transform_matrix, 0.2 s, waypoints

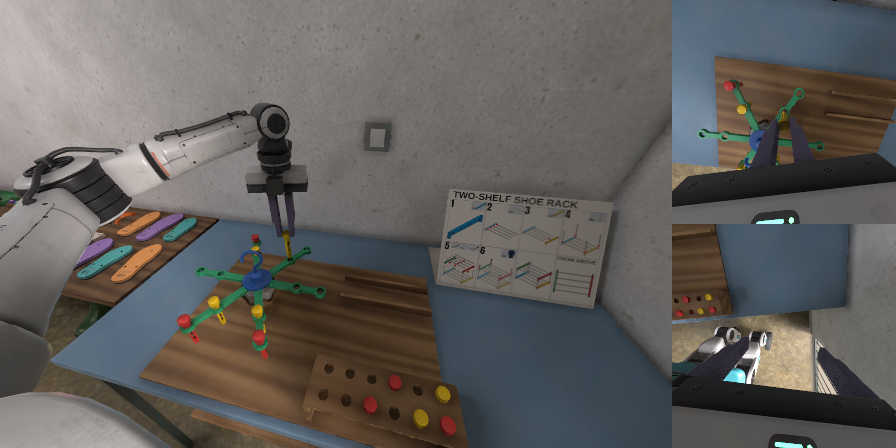R 310 -320 320, 0 0 -100, 0 -100 0, 128. L 514 363 222, 0 0 -100, 49 -87 0, 20. Base. Camera 150 40 552, 75 37 -55, 44 -90 0
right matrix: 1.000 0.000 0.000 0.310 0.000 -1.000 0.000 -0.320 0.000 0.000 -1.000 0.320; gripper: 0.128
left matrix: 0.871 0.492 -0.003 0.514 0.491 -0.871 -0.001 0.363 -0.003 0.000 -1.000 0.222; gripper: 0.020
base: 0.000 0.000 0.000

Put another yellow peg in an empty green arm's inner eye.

right matrix: 1.000 -0.001 0.000 0.310 -0.001 -1.000 0.001 -0.320 0.000 -0.001 -1.000 0.320
left matrix: 0.871 0.491 -0.003 0.514 0.491 -0.871 -0.001 0.362 -0.003 0.000 -1.000 0.214; gripper: 0.000
